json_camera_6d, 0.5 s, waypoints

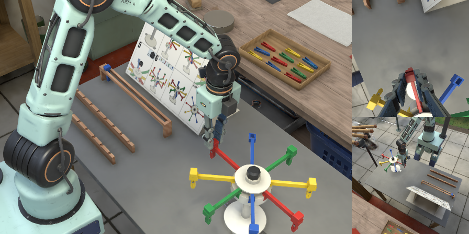R 100 57 1280, -1 71 71, 78 -44 45, 20. Base. Camera 1152, 0 -70 -71
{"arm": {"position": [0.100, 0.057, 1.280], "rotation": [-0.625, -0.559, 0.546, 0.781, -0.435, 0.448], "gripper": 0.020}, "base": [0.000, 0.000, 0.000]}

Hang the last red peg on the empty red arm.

{"arm": {"position": [0.100, 0.058, 1.281], "rotation": [-0.625, -0.558, 0.546, 0.781, -0.436, 0.447], "gripper": 0.036}, "base": [0.000, 0.000, 0.000]}
